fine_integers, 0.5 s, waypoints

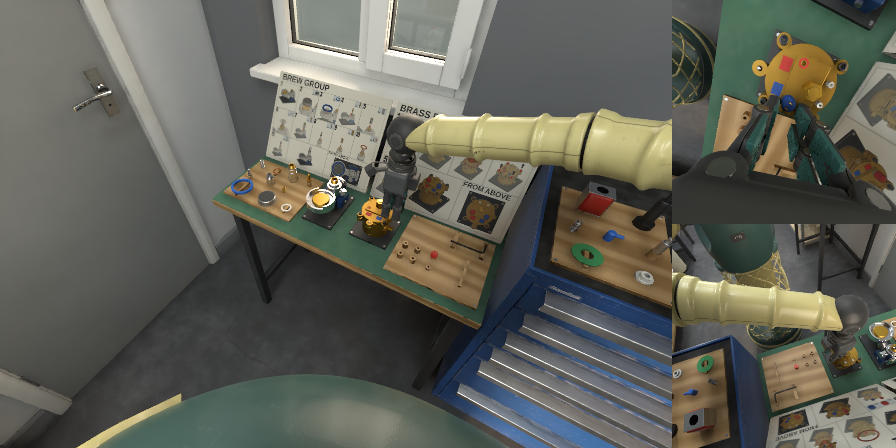R 738 186 853, 0 0 -100, 100 4 0, 23. Camera 120 37 1471, 60 31 -74, 46 -89 0
73825,18562,85268,21774,22632,-26,2268

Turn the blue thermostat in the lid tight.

72529,18899,85283,27692,14865,-19,973
